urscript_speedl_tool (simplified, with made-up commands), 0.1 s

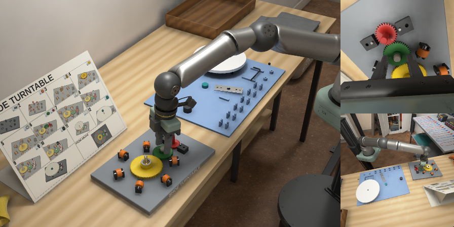R -33 945 1065, -8 100 -5, 52 0 -85, 40. Base. Camera 1003, -1 61 79, 100 1 0

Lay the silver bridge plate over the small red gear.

speedl(in_tool([0.114, -0.060, -0.102, 0.08, 0.06, 0.27]), a=5)
rq_move(163)
set_base([0.000, 0.000, 0.00])
